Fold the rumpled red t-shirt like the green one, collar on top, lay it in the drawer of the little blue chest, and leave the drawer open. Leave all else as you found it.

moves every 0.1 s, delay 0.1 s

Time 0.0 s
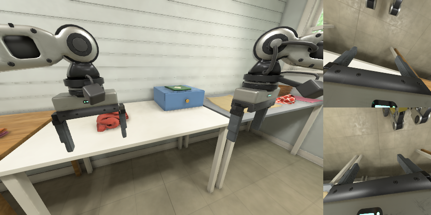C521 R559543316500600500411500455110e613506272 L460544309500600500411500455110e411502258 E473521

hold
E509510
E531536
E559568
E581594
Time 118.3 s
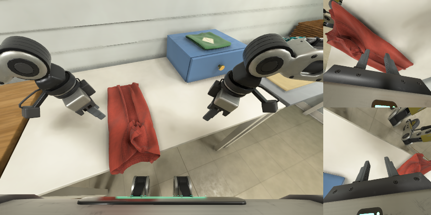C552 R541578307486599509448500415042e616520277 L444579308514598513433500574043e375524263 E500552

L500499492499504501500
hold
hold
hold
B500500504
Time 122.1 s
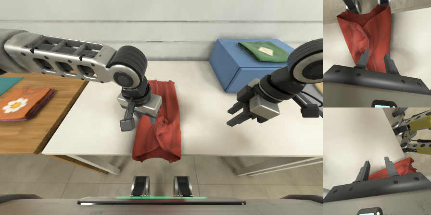C552 R559578301482598508460500408042e627524255 L488583303503600509406500534043e412521303 E500552

R511500497500498500500 L526502500499491500497
R510500497500498500500 L524502500499492500500
R508500498500498500500 L521502500499493500500
R507500498 L518502500499494500500
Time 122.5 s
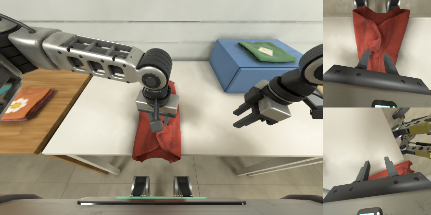C552 R564578300481598508463500407042e628525249 L499584303502600508402500521040e425521307 E500552

R506500499500499500500 L514501500499495500500
L508501500500497500500
R501500500
hold
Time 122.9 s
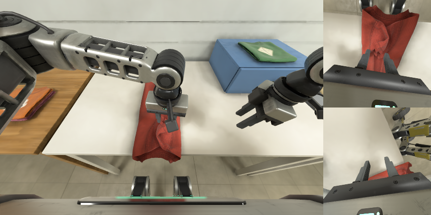C552 R566578300481598507464500407042e629526246 L504584303501600507401500516040e432522309 E500552

hold
L500504499500500502500
L501508499500500505500
L502512499500500507500
L502514499500500508497
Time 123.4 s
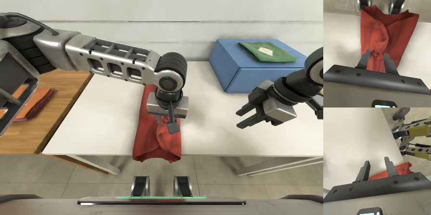C552 R566578300481598507464500407042e629526246 L504586303498600507401497515040e434523309 E500552

L502515499500499508500
L503515499500499508500
L502515499500500508500
L502513498500500506500
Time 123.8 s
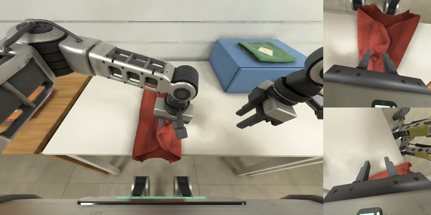C552 R566578300481598507464500407042e629526246 L505593302485599507402485514037e443525310 E500552

L501511499
L500509500
L500508500
L500507500
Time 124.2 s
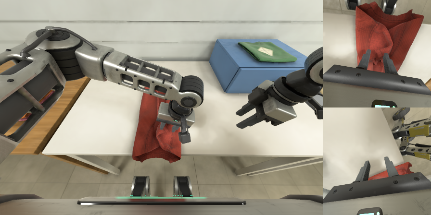C552 R566578300481598507464500407042e629526246 L505598302480598507403479514037e447527310 E500552

L500506500
L500505500e502499500
hold
hold
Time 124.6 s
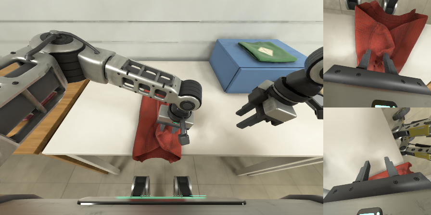C552 R566578300481598507464500407042e629526246 L505600302480598507403479515037e448528310 E500552

hold
L498500500500500500495
L497500500500500500490
L497501501
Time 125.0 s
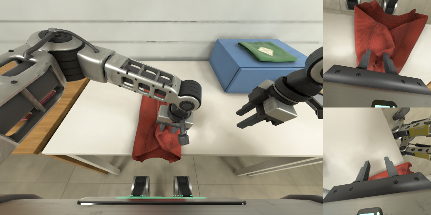C552 R566578300481598507464500407042e629526246 L505600302480598507403479514027e447528310 E500552

L498501501500500500495
L498501500
L498500500500500500495
L497500500
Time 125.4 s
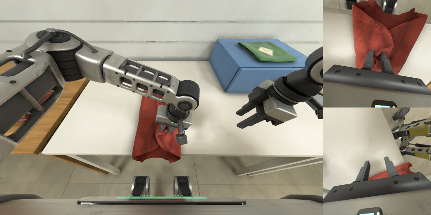C552 R566578300481598507464500407042e629526246 L504601302480598507403479514017e446528310 E500552

L497500500500500500494
L497500501
L498500501500500500497
L498500500
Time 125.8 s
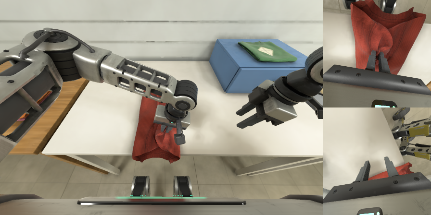C552 R566578300481598507464500407042e629526246 L503601302480598507403479514006e445528310 E500552

L497500500500500500495
hold
L498500500
hold
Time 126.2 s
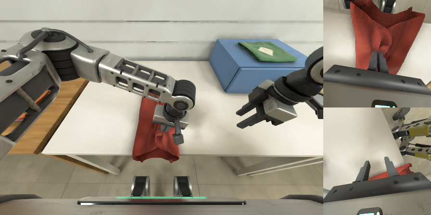C552 R566578300481598507464500407042e629526246 L502601302480598507403480514005e444528310 E500552

L499500500
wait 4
L501500500500500500510
hold
L502500500
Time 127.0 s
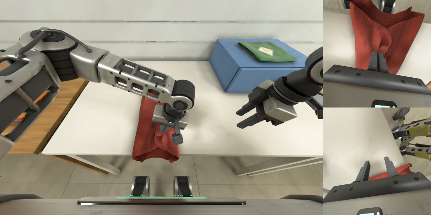C552 R566578300481598507464500407042e629526246 L502601302480598507403480514010e444528310 E500552

L502499500
L501498500
L500496500
L500496500
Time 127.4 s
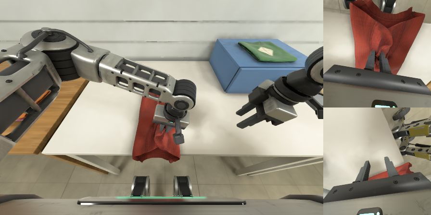C552 R566578300481598507464500407042e629526246 L502600302480598507403480514015e444528310 E500552

L500496500500500500496
hold
L499499500500500501495
L498500500
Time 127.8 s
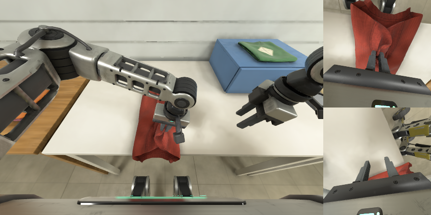C552 R566578300481598507464500407042e629526246 L502599302480598507403480515011e444527310 E500552

L498500500500500500495
L498500500
hold
L499500501
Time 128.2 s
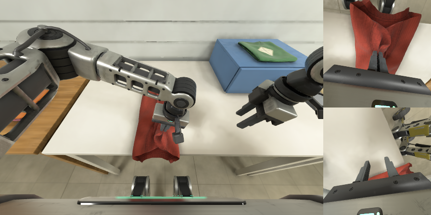C552 R566578300481598507464500407042e629526246 L501599302480598507403479515004e444527310 E500552

hold
hold
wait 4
L499499500
L498497500
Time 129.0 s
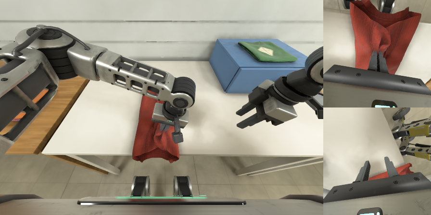C552 R566578300481598507464500407042e629526246 L501599303480598507403479515004e443527310 E500552

L497496500
L496495500
L495495499
L496495499
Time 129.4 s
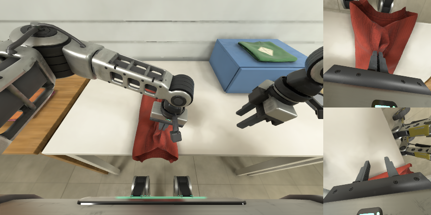C552 R566578300481598507464500407042e629526246 L500597303480598507403479514004e442526310 E500552

L497495500
L497496501
hold
hold
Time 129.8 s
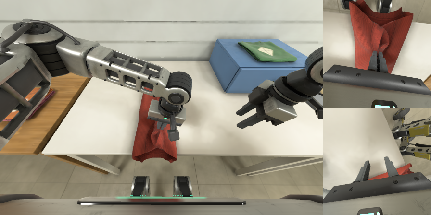C552 R566578300481598507464500407042e629526246 L498595303480598507403479514004e440525310 E500552

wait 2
L503501499
L505503499
L507504500
L508505500
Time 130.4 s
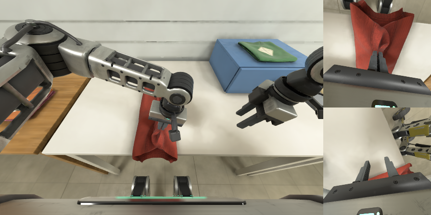C552 R566578300481598507464500407042e629526246 L499595302480598507403479515004e441525310 E500552

L509506499
L508505499
L508505499500500498500
L508505500499500495500
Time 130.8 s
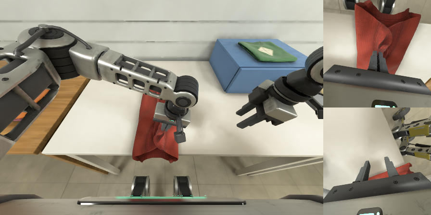C552 R566578300481598507464500407042e629526246 L503598302480598507403479515004e445527310 E500552

L507504500499500493500
L507504500499500493500
L507503499499500493500
L506502500499500494510
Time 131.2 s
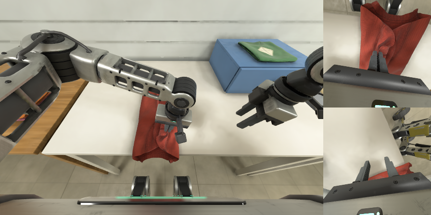C552 R566578300481598507464500407042e629526246 L506600302488599505402488515004e443529310 E500552

L503502500500501497506
L502501499500501499506
L501500499500500500500
L501500500
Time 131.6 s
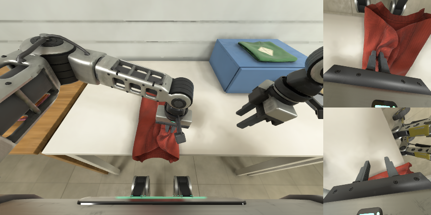C552 R566578300481598507464500407042e629526246 L508600302494600505401493516014e442530310 E500552

hold
L500500500500500500510
hold
hold
